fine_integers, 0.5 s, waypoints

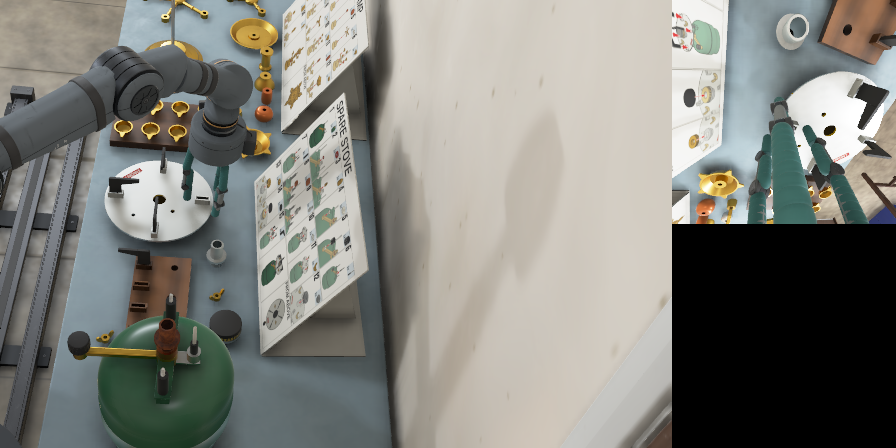R 542 399 55, -7 0 -100, -50 -87 4, 60. Camera 568 -783 1391, 13 64 -76, 99 -3 15
54156,39873,5531,30160,-8032,-1134,5999

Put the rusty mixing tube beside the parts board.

53860,36410,15861,30616,-6300,-1043,5999
